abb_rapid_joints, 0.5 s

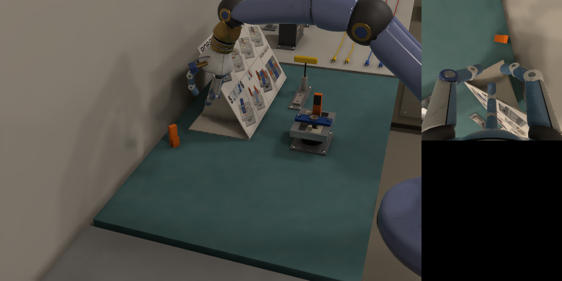R joints 1 42 -14 60 12 59 38, 712 -91 166, 33 -3 -94, 57 -79 23, 37, tips 0 -26 146, 23 13 146, -23 13 146. Torso joints 526. Camera 235 1071 817, 32 -78 -54, -94 -35 -4
MoveAbsJ [1.2,42.2,-13.9,60.1,12.5,59.4,38.0], vmax, fine, tool0;
g_MoveTo 37.1;
Set_thumb [0.0,-26.5,146.3];
Set_index [23.0,13.3,146.3];
Set_middle [-23.0,13.5,146.0];
Set_torso [525.8];

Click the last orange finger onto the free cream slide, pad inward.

MoveAbsJ [-0.4,58.1,-14.9,43.4,14.6,55.9,50.6], vmax, fine, tool0;
Set_thumb [0.0,-25.7,146.3];
Set_index [23.7,13.6,146.2];
Set_middle [-23.8,14.0,146.0];
